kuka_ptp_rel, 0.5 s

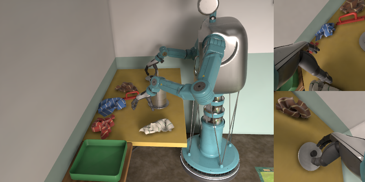R joints 18 29 -19 107 15 -74 28, 498 -261 49, 0 0 -100, 100 -4 0, 46, tips 15 16 124, 24 78 125, 6 78 125. L joints 23 67 -37 118 37 -56 44, 450 329 92, 0 0 -100, -100 8 0, 96, tips 15 12 123, 24 -106 124, 6 -106 125. Torso joints 329. Base. Camera 175 1464 865, 23 -84 -48, -97 -22 -8

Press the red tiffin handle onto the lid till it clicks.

R: PTP_REL {A1 -1.03, A2 -0.88, A3 -0.67, A4 -2.99, A5 -1.38, A6 3.63, A7 -0.07}
R: GRIP(44.4)
R: SET_thumb({thumb_x -0.1, thumb_y 2.1, thumb_z 0.0})
R: SET_index({index_x 0.0, index_y -1.6, index_z 0.0})
R: SET_middle({middle_x -0.1, middle_y -2.2, middle_z 0.0})
L: PTP_REL {A1 10.87, A2 -7.19, A3 -3.59, A4 -7.55, A5 9.40, A6 -1.17, A7 -17.42}
L: GRIP(91.3)
L: SET_thumb({thumb_x -0.2, thumb_y -8.6, thumb_z 2.6})
L: SET_index({index_x -0.1, index_y 4.0, index_z 1.3})
L: SET_middle({middle_x -0.2, middle_y 2.3, middle_z 0.8})
